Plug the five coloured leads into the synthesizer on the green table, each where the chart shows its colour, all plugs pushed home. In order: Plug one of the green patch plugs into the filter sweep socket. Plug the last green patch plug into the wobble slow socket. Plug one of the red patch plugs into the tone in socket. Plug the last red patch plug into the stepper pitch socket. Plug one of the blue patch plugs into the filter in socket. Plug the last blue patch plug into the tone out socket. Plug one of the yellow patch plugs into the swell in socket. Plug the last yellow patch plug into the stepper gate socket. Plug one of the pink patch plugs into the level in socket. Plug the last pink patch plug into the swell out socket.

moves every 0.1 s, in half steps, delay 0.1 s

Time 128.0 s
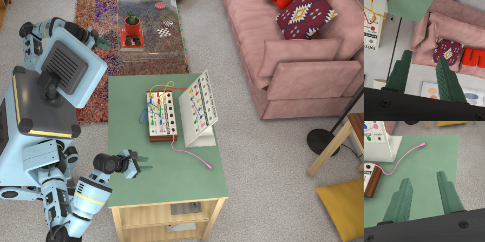C554 R495825429572559536545500411034e422824343 L425824605577559523471500596034e321825618

B507525551
B505518538
B503509520
hold
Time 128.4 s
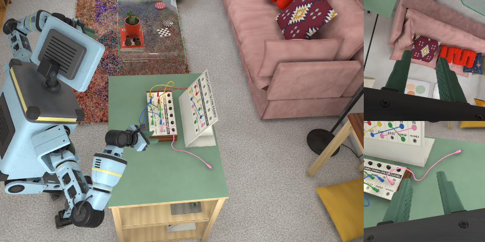C554 R498825460567559546557500418034e439824366 L405825625574559533459500591034e298826623

hold
L501498497500500500500
hold
hold
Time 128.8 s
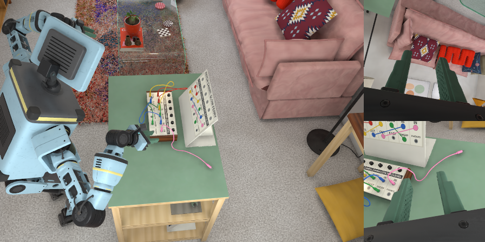C554 R498825459567559546557500418034e440824368 L405824624574559534459500591034e297826623

hold
hold
R511502501499504504500
R527508504501512508500
R557524509500526515500
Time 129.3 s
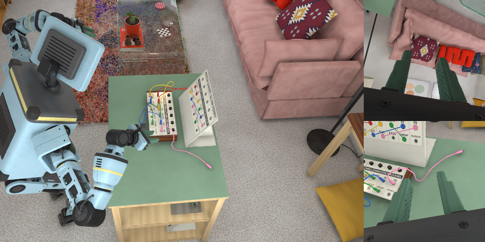C554 R500825460566560544555501416034e443824369 L405824624574559534459500591034e297826623

R586544513499540523500
R602572516498548526500
R606596517498552526500
R607612514498554521500e571518578
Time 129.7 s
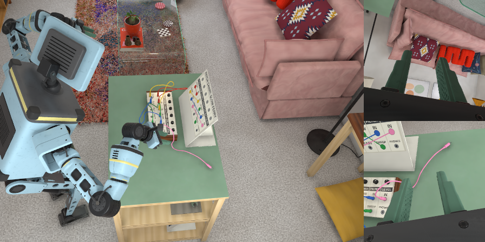C554 R516834462566570527531507405034e456824380 L405824625574559534458500591034e297826623

R607622514497554518500
R607624514497554516500
R605624515495554512500
R594606512496550508500
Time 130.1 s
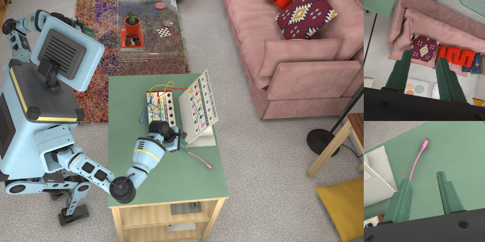C554 R539860465560580500491507401034e471830398 L405824624574559534458500591034e297826623

R581588512495544506500
R573576511495540504500
R564562509496536501500
R557552507496530499500
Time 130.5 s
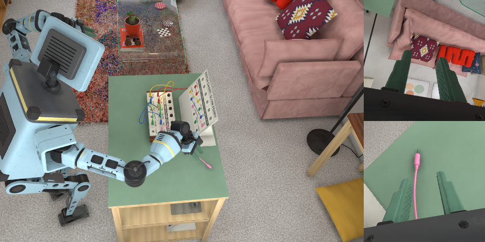C554 R559882468550583476454502411034e481838427 L405824624574559534458500591034e297826623

R539534504496520499500
R518518503497510499500
R506506500
hold
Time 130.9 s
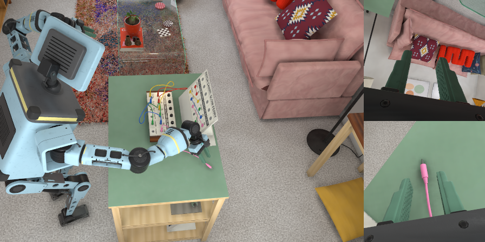C554 R566888469546582467443499418034e481840437 L405824625574559534459500591034e297826623

hold
R506508498500500500490
R510518497
R513530494502498499500
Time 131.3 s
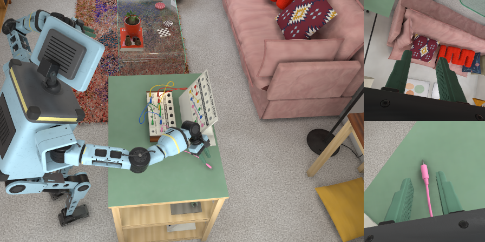C554 R567890469547582467443500418024e481841438 L405824625574559534459500591034e297826623

R517536493
R516536491
R513530494500498500500
R509522495
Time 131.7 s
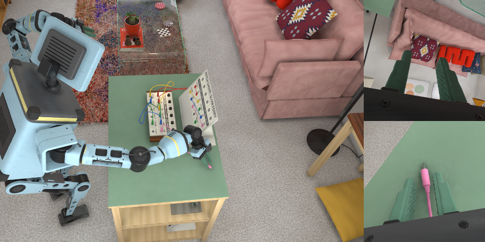C554 R570896467547582468444500417024e481843441 L405824624574559534459500591034e297826623

R505514496
R503506497
hold
R500500500
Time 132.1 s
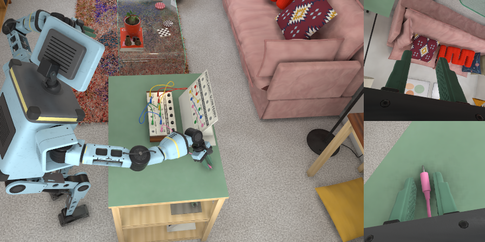C554 R571900466547582469444500417024e481844442 L405824625574559534459500591034e297826623

R499500503500500500476
R500500500
hold
R500500500
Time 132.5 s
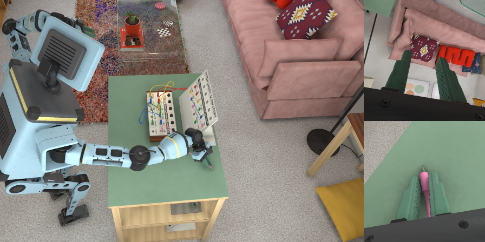C554 R571900466547582469444500417010e481844442 L405824625574559534459500591034e297826623

hold
hold
R500494500
R500482500
R500452500
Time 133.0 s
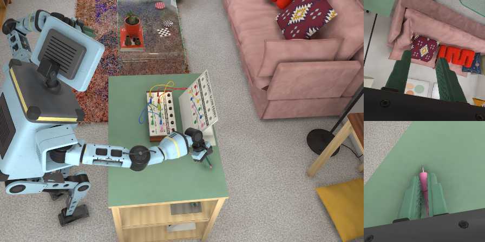C554 R571898467547582469444500417010e481844442 L405824625574559534459500591034e297826623

R496422499500498500500
R487394504497488499500
R474378510494476495500e504446440
R459376515490462495500e498446427
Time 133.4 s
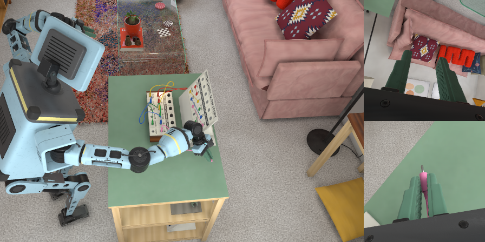C554 R569880467550581471450500413010e482838436 L405824625574559533459500591034e297826623

R448384521486450496500
R435392527477438495500
R424400537470428493500
R419426542466422492500
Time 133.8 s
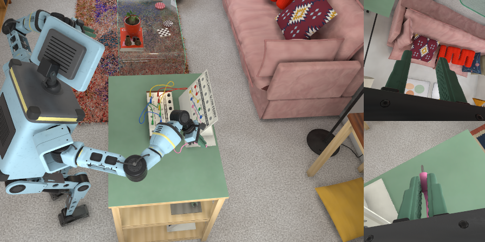C554 R557855473564576484488489401010e480827420 L405824624574559533459500591034e297826623

R420456544462422493500
R423482548458422492500
R424496551455424491500e490490474
R425502553453426490500e493484483
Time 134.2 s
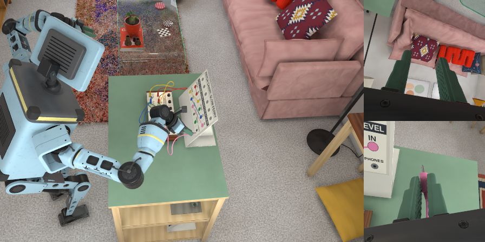C554 R537846484572569505547456423010e476823409 L405824624574559533459500591034e297826623

R427502555450428488500
R430502558448430487500
R433502561445430486500
R436500562445432486500
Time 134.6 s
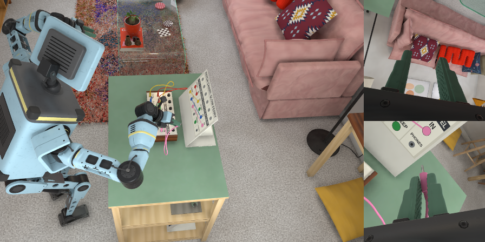C554 R522846496573566518569430479010e476820410 L405824624574559534459500591034e297826623

R438500564443434486500
R441500565443436485500e511468547
R441502567443436485500
R445500570442436483500
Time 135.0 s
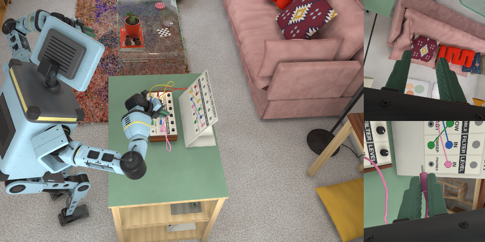C554 R511846509570567524558427535010e478816417 L405824624574559534459500591034e297825623

R446500574442438483500
R448500575442438483500
R451500576441436485500
R455502577443438485500e490460583
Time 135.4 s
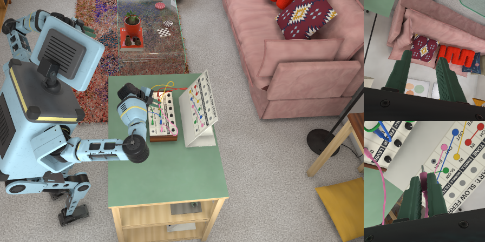C554 R499847525566570526521449584010e480809433 L405824625574559534458500591034e297825623

R456508579445438484500
R462528571450444487500
R469556562458454488500
R480580544470466491500
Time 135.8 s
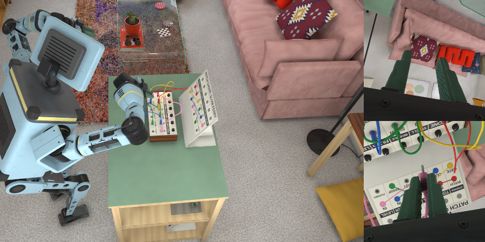C554 R489853543562574525473490596010e477803455 L405824625574559534458500591034e297826623

R488594529482478495500
R494594514491488499500
R497588505497494499500
R498566501
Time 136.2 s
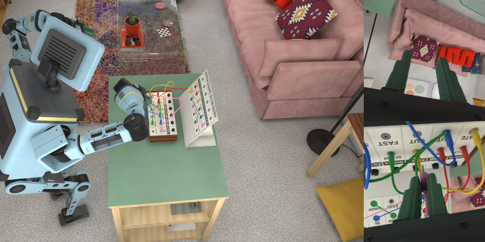C554 R488871547561575525462500593010e478810461 L405824625574559534459500591034e297826623

R498540501
R500516500
hold
hold
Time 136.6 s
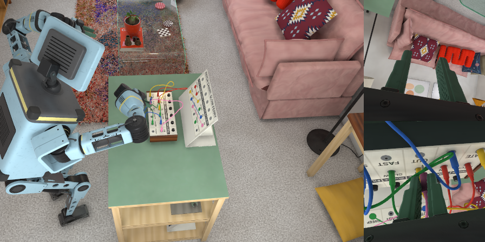C554 R488878547561575526462500592010e478816463 L405824625574559534459500591034e297826623

hold
hold
hold
hold
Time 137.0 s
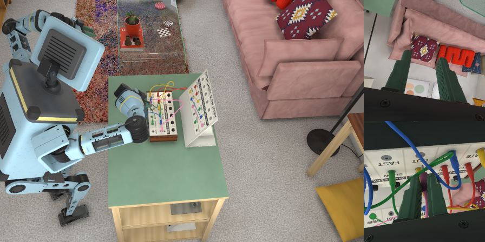C554 R488878547561575526462500592010e478816462 L405824625574559534459500591034e297826623

hold
hold
hold
R500494500
R500488500
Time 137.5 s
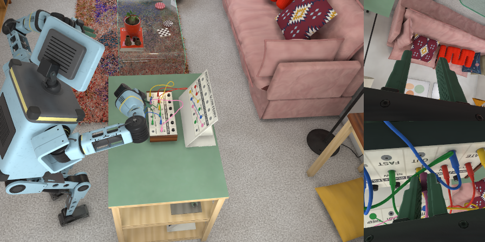C554 R488878547561575526462500592010e478815462 L405824625574559534459500591034e297826623

R504480501e496482501
R506478500
R511488501
R515502501
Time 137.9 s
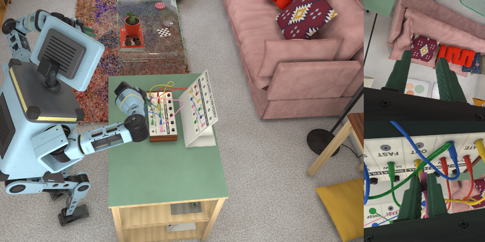C554 R489874547561575526462500592010e478812462 L405824625574559533459500591034e297825623

R511514503
R504522501
R500522500
R500516500
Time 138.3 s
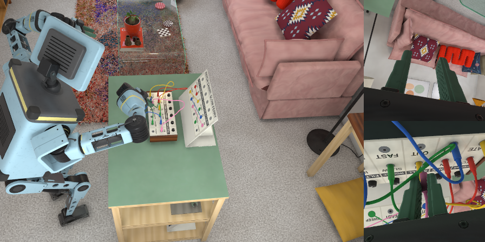C554 R491878547561575526462500592010e478815462 L405824625574559534459500591034e297825623

R500508500
hold
hold
hold
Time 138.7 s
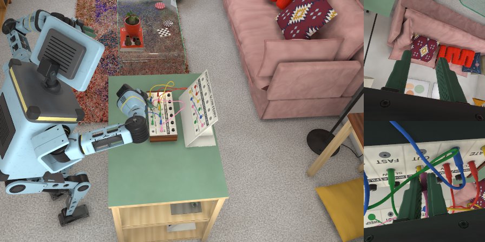C554 R491879547561575526462500592010e478815462 L405824625574559534459500591034e297825623

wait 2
R498504501
R498508501
R496512499
R492512501
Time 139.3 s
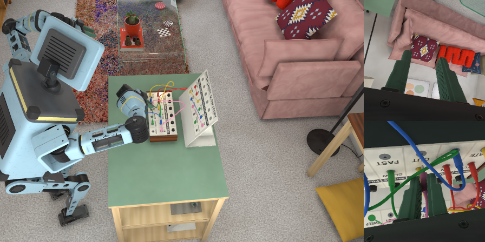C554 R490880547561575526462500592010e478816462 L405824624574559534459500591034e297825623

R490508501
R492506501
R496508501
R500510500
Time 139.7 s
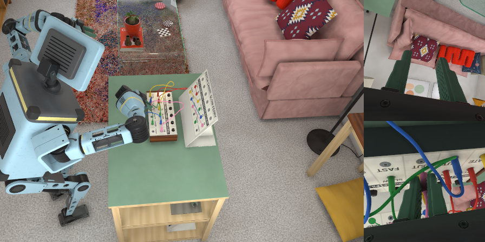C554 R489882547561575526462500592010e478817463 L405824625574559534459500591034e297825623

R500510500
R500512500
R500512500
R498512501
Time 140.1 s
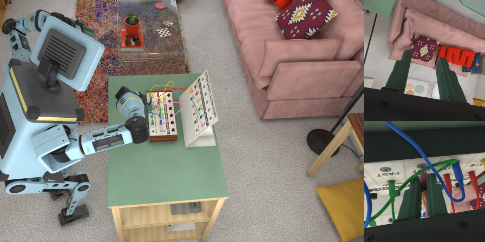C554 R489884547562574526462500592010e478818464 L405824624574559534459500591034e297825623

R498508501
hold
hold
R498512501
R498518501
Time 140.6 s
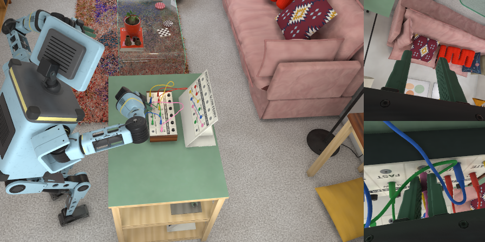C554 R489884547562574526462500592010e478819464 L405824624574559534459500591034e297825623

R498522501
R498524501
R498526501
R498530501
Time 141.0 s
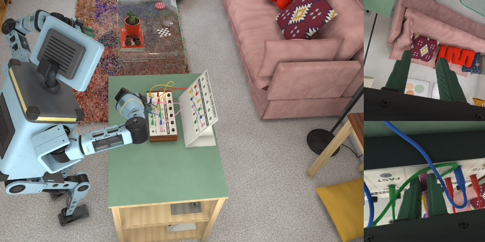C554 R489886547563573526462500592010e478820464 L405824624574559534459500591034e297825623

hold
hold
R497514499
R497506499
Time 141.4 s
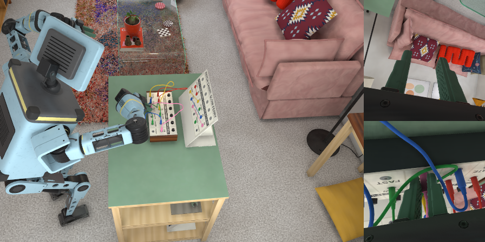C554 R489887547563573526462500593010e478820464 L405824624574559534459500591034e297825623

hold
R496504499499500503512
R496504499499500503500
hold
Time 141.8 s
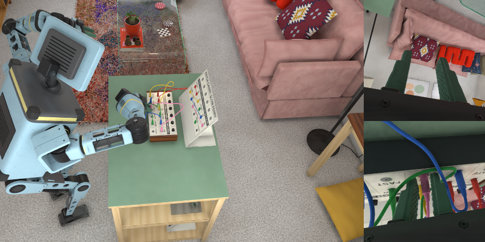C554 R488887547562574526462500592022e478820464 L405824625574559534459500591034e297825623

hold
hold
hold
R495492497
R490484495
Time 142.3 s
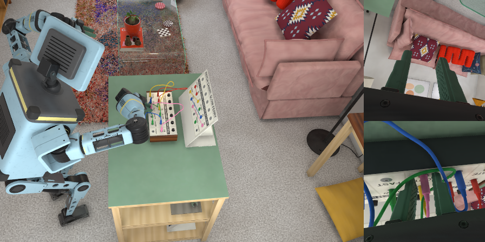C554 R488887547561575526462500592022e478820464 L405824625574559534459500591034e297825623

R483474493
R476466491
R474460489
R474458489
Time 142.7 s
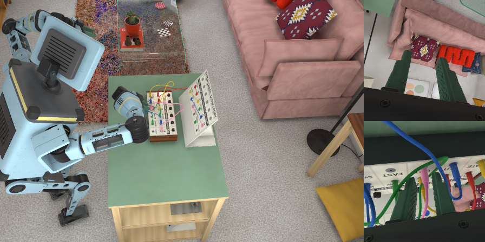C554 R484881545561575526462500592022e478817463 L405824625574559533459500591034e297825623

R473456488
R474450489500500500528
R476446489
R476444489
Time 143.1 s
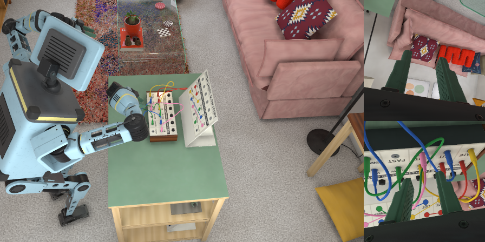C554 R478870543561575526462499592039e478811462 L405824624574559533459500591034e297825623

R478442490e490460495
R479442492
R479442492
R481442491
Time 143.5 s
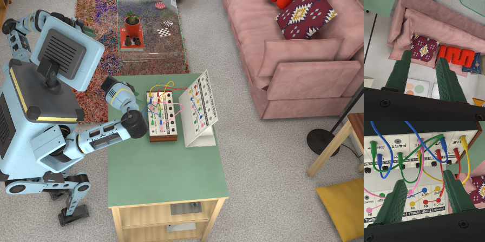C554 R473857541561575526462499592050e476803460 L405824625574559534459500591034e297826623

R483446493
R486456494
R491468497
R495480497
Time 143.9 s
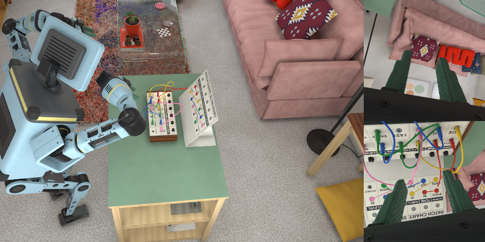C554 R469846539561575526462500592050e474796458 L405824625574559534459500591034e297826623

R497490499
hold
hold
hold
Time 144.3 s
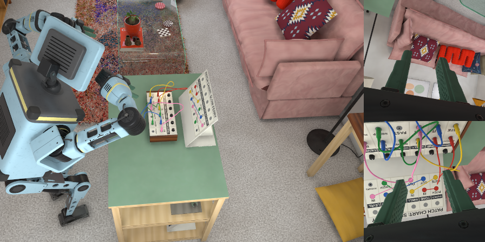C554 R469845539561575526462500592050e473795458 L405824624574559534459500591034e297826623

hold
hold
hold
hold
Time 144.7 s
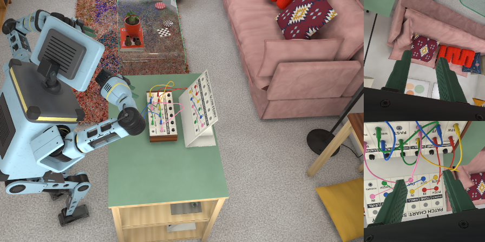C554 R469845539561575526462500592050e473795458 L405824624574559534459500591034e297826623

hold
